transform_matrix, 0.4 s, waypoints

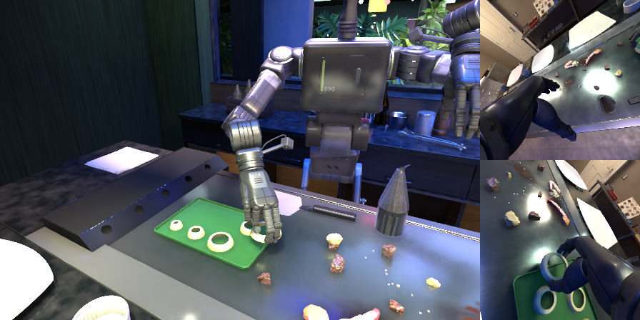R 650 -149 866, -1 0 -100, 85 53 -1, 60, tips 15 10 124, 24 85 125, 6 84 125, -9 41 59, -21 40 54. L 504 223 1099, 0 0 -100, -100 0 0, 96, tips 15 12 123, 21 -106 124, 4 -106 125, -13 -107 122, -28 -104 102. Base. Camera 1230 -24 1296, -88 -28 -40, -29 96 -3
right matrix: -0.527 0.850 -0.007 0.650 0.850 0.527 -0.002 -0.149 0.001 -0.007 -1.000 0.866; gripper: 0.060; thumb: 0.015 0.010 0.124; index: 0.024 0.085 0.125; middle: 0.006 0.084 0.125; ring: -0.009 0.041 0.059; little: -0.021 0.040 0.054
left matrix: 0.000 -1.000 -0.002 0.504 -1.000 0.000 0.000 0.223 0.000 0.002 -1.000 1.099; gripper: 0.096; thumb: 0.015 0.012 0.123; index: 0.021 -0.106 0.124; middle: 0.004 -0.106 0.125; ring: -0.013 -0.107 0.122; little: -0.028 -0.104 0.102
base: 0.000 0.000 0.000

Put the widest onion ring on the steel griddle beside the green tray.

right matrix: -0.519 0.854 0.001 0.677 0.854 0.519 -0.006 -0.083 -0.005 -0.003 -1.000 0.853; gripper: 0.046; thumb: 0.015 0.015 0.124; index: 0.023 0.083 0.126; middle: 0.006 0.081 0.125; ring: -0.010 0.041 0.059
left matrix: 0.000 -1.000 -0.001 0.504 -1.000 0.000 -0.001 0.223 0.001 0.001 -1.000 1.098
